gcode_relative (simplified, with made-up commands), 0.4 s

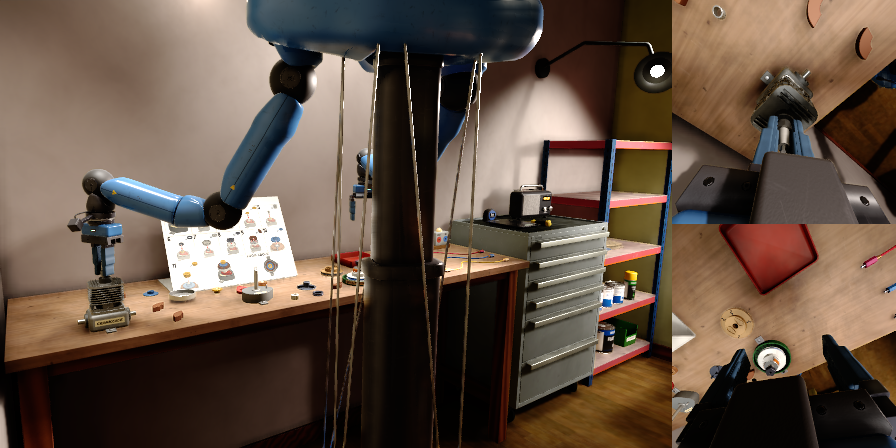R 635 -142 215, 0 0 -100, 0 -100 0, 94. L 209 691 151, -1 0 -100, -61 -79 0, 18. Base. Camera -1098 384 464, 96 -23 -15, -23 -97 1

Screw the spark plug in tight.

T2 G91 G1 X-0.2 Y0.4 Z-0.1 A0.0 B-0.4 C-45.2 S0.0
